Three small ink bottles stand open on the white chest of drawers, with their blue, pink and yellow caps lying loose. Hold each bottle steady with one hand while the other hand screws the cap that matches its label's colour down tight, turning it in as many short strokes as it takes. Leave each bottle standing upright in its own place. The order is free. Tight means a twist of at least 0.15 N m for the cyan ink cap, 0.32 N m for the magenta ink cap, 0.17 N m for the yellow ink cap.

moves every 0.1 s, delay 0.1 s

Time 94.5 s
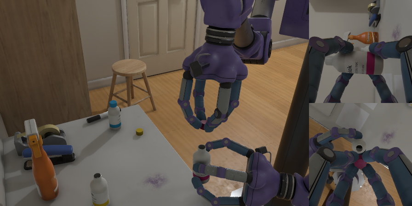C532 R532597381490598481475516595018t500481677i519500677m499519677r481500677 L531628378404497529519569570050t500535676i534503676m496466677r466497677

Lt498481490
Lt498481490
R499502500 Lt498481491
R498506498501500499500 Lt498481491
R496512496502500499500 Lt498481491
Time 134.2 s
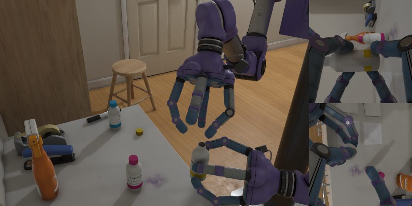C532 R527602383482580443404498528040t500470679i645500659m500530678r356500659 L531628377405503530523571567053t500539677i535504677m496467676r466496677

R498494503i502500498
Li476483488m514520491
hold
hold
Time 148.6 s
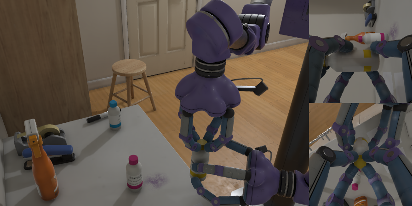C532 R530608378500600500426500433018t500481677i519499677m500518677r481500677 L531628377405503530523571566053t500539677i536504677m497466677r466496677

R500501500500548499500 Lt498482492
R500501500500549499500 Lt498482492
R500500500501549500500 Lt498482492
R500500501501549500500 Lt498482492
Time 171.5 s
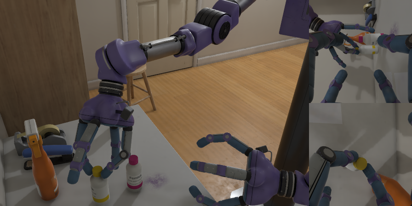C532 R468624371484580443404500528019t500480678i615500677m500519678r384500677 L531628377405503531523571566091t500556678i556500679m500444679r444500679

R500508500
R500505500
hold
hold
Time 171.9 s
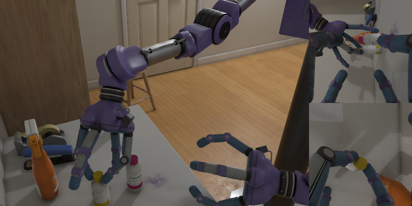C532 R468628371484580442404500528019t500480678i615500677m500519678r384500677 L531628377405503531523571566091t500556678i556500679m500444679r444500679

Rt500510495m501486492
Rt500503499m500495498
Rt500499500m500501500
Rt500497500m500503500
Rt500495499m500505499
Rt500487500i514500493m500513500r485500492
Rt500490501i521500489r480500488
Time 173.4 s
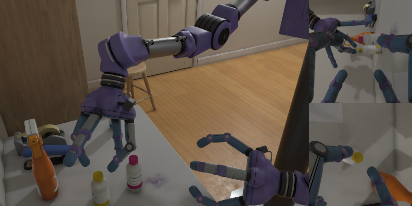C532 R470619375483580442404500528046t500467679i645500658m500533679r359500662 L531628377405503531523571566091t500556678i556500679m500444679r444500679

R504455517r494500495
R504458515
R504466512r493500493
R502475509r497500497
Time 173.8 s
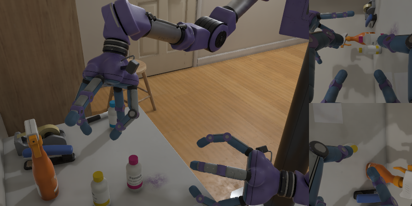C532 R471602381483580442404500528046t500467679i646500658m500533679r359500662 L531628377405503531523571566091t500556678i556500679m500444679r444500679

R500487505r498500498
R500495502
Rr496500496
hold
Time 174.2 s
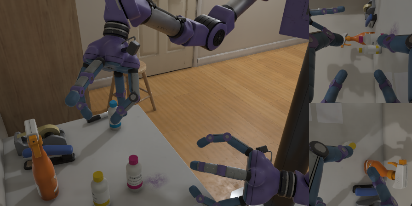C532 R472593384483580442404500528046t500467679i646500657m500533679r357500660 L531628377405503531523571566091t500556678i556500679m500444679r444500679

hold
Rr497500497
hold
hold
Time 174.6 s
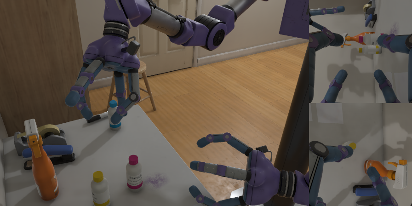C532 R472593384484580442404500528046t500467679i646500657m500533679r357500660 L531628377405503531523571566091t500556678i556500679m500444679r444500679

Rr497500497
hold
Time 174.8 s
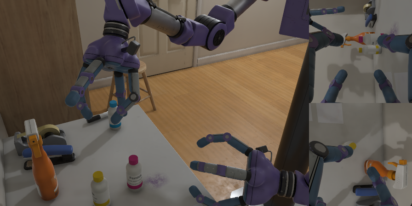C532 R472593384484580442404500528046t500467679i646500657m500533679r358500661 L531628377405503531523571566091t500556678i556500679m500444679r444500679

hold
Rr497500497
hold
Rr497500497
Rr497500497
Rr497500497
Rr494500494
done
